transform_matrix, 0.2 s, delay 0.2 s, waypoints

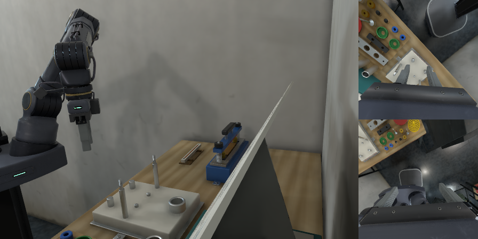R 360 -182 479, 0 0 -100, 0 -100 0, 110. L 495 192 223, -1 0 -100, -89 45 1, 44. Base. Camera 1164 -42 445, -74 62 -26, 65 75 -7
right matrix: 1.000 0.000 -0.002 0.360 0.000 -1.000 -0.001 -0.182 -0.002 0.001 -1.000 0.479; gripper: 0.110
left matrix: -0.453 -0.892 -0.006 0.495 -0.892 0.453 0.000 0.192 0.003 0.006 -1.000 0.223; gripper: 0.044
base: 0.000 0.000 0.000

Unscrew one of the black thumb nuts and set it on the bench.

right matrix: 1.000 0.000 -0.001 0.360 0.000 -1.000 -0.001 -0.182 -0.001 0.001 -1.000 0.479
left matrix: -0.485 -0.874 0.001 0.499 -0.874 0.485 -0.005 0.190 0.004 -0.004 -1.000 0.218
